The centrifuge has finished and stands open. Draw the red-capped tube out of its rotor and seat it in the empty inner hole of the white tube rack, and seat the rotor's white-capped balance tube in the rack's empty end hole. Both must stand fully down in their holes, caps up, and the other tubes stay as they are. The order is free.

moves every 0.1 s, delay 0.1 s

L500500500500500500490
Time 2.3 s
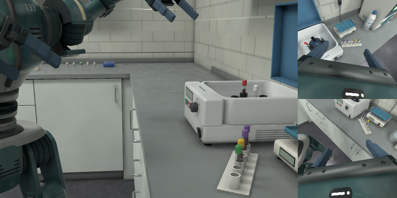C513 R448520392556558559582474449110e368541341 L525495482563562454438505422110e453481569

L504503504
L510508509500499500483
L518515518500496501500
L525521526500491502489
L530525531500487502500
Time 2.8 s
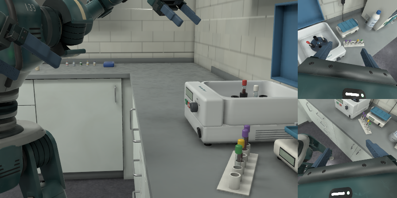C513 R448520392556558559582474449110e367541341 L532501489565563457442504418081e451481570

L532528533500485503489
L533528534500484504500
L534528535500483503488
L533529534500483503500
L533529534500483503489
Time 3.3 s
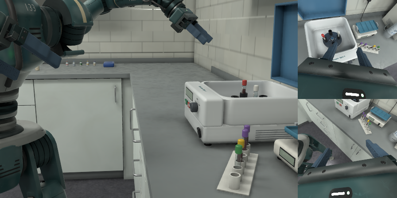C513 R448520392556558559582474449110e367541341 L549516507571567477468502405059e454478568

L533529533500483504500
L534530532500483503489
L534531529500483503500
L534532527500484503500
L531530522500488503500
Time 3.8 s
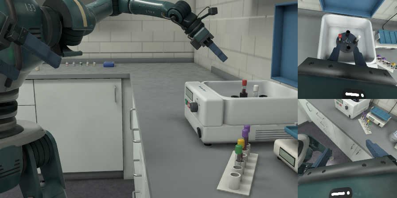C513 R448520392556558559582474449110e367541341 L567532523570571498497500400040e467481565

L527526515500492501500
L519519508
L512511503500499500500
L506505501
L503502499
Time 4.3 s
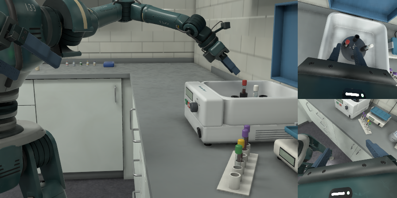C513 R448520392556558559582474449110e367541341 L576541528569572503504500400040e475486563

L501501499
hold
L500500500
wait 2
L503504500
L509511500
L515518500
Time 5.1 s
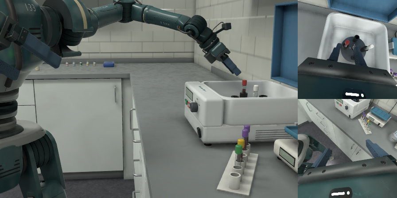C513 R448520392556558559582474449110e368541341 L577543527569572503504500400040e477487562

L519523501
L518521501
L514516501500499500470
L509509500
L505504500
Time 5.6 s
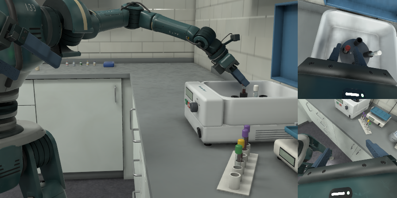C513 R448520392556558559582474449110e367541341 L586552528569572503505500400035e484493559

L502501500
hold
hold
hold
L500500500499500500494
hold
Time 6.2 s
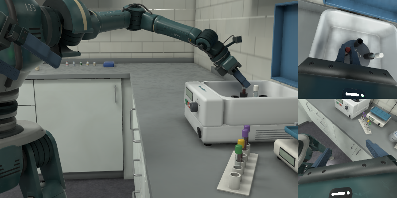C513 R448520392556558559582474449110e367541341 L587553528569572503505500400015e484494559

L500500500500500500500
hold
hold
L500494500
L500485500
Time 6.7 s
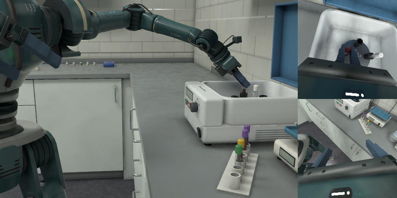C513 R448520392556558559582474449110e368541341 L587553528569572503505500400014e484494559

L500477500
L500473500
L499466496
L497459489500501500500
L492462474500503500500e503506499
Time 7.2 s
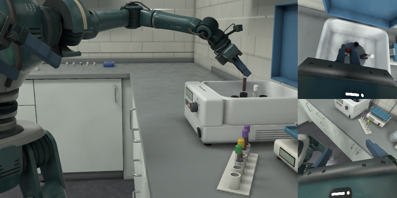C513 R448520392556558559582474449110e368541341 L586539526569572503505500400014e482492560

L488474459500505500500
L486486449500507500500
L485495446500508500500
L485499445500509500500
L484500444500510500500
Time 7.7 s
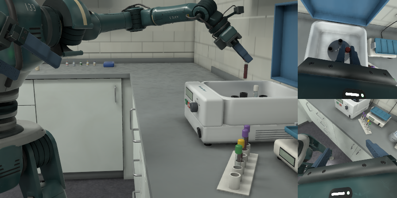C513 R448520392556558559582474449110e367541341 L580529503569572496494500400014e488497556

L484501444500510500500
L484502445500510500500
L484504445500510500500
L484506445500510500500
L484510446499510500500
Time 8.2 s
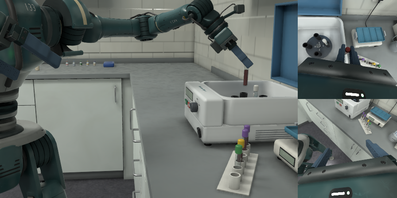C513 R448520392556558559582474449110e367541341 L571530474567572483476500403014e499507545

L484514447499510500500
L485519448500509500500
L485523449500509500500
L487525456500507500500
L490526466500504500500
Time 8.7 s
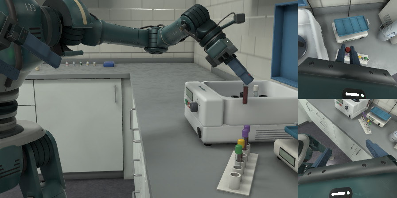C513 R448520392556558559582474449110e367541341 L564539446563572472460500408014e507517530

L493522478500502500500e505508485
L496516488e502504493
L499508495
L500505498
hold
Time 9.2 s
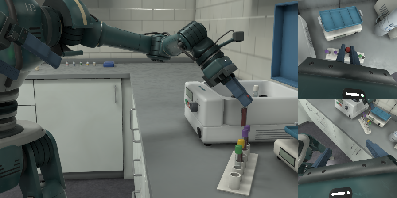C513 R448520392556558559582474449110e367541341 L561548438563572471457500410014e508520525

hold
hold
L500506500
L500513500
L500521499
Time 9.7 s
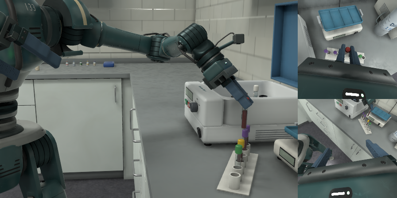C513 R448520392556558559582474449110e367541341 L561551438562572471457500410014e508521526

L501525499499500500500
L501525499
L500522500
L500517500
L500512500
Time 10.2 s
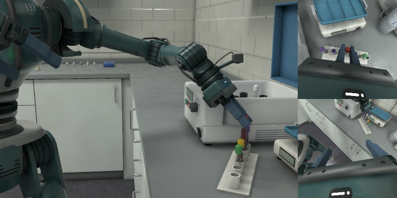C513 R448520392556558559582474449110e367541341 L561562437562572470457499410014e507525526

L500506500
hold
hold
hold
L500503501
L500505501501500500500
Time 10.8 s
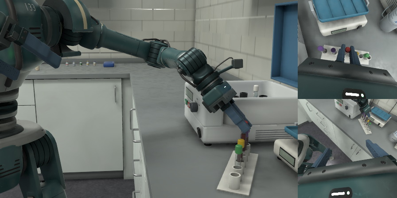C513 R448520392556558559582474449110e367541341 L561564437562572470457499410014e506526526

L500506501
L500506500
L500506500
L500506500
L500506500
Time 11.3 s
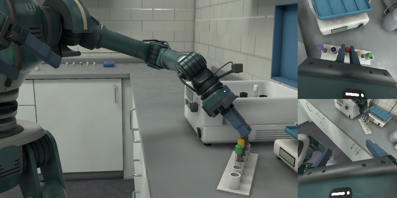C513 R448520392556558559582474449110e367541341 L561567438563572471457500410014e506527526

L500506500
L500505500
L500505500
L500506500
L499506500
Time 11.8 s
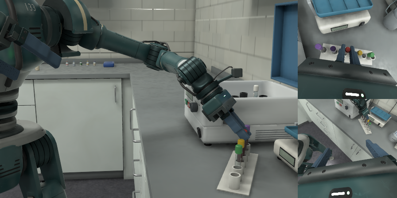C513 R448520392556558559582474449110e367541341 L561570438562572471457500410014e506528526

L500506500
L500505500
L500505500
L500506500
L500506500
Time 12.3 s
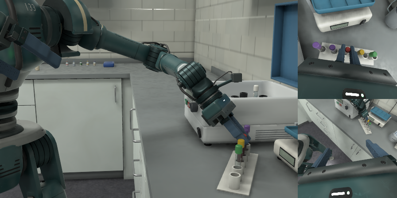C513 R448520392556558559582474449110e367541341 L561573438563572470457500410014e505529526

L500500500
hold
hold
hold
hold
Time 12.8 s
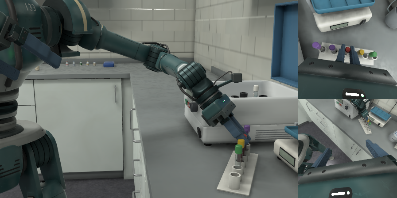C513 R448520392556558559582474449110e367541341 L561573438562572470457500410014e505529526

hold
L500500500500500500510
hold
hold
hold
L500498500
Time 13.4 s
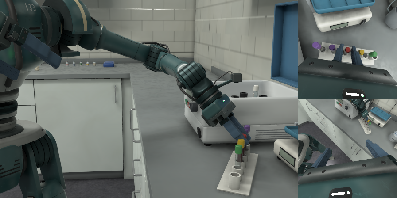C513 R448520392556558559582474449110e367541341 L561573438562572470457500410024e505529526

L497491502
L493482504
L491470508
L492462512500499500515
L497456518500497500500
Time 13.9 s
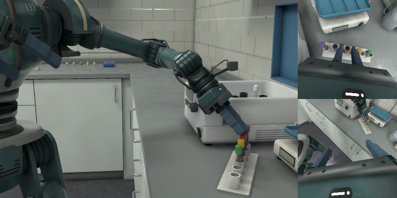C513 R448520392556558559582474449110e367541341 L558561441563572471458500409025e505524530

L503455523500495501500
L508458531500494501500
L512464537500493500500
L514472543500493499500
L515480547500493500500
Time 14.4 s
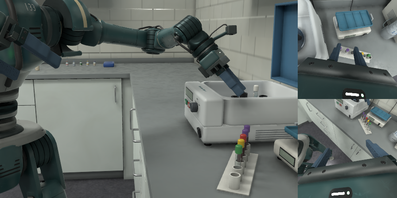C513 R448520392556558559582474449110e367541341 L562541458566572477468499405039e502512540

L516488550500493500500
L517493551500493500500
L516497552500492500500
L516500552500492500500
L517502552501493500500
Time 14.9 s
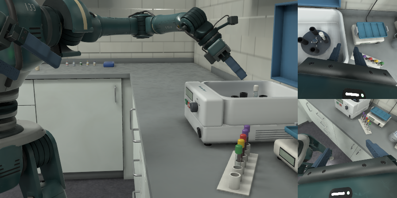C513 R448520392556558559582474449110e367541341 L571537485568572486481499402039e490499554

L517503549501494500500
L516507540500496500500
L514510529500498500500e493496505
L510511516500499500500
L506508506
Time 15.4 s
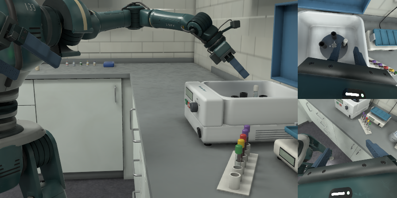C513 R448520392556558559582474449110e367541341 L578541503569572491487499401039e485493558

L503506501
hold
L501501500
L500501500
hold
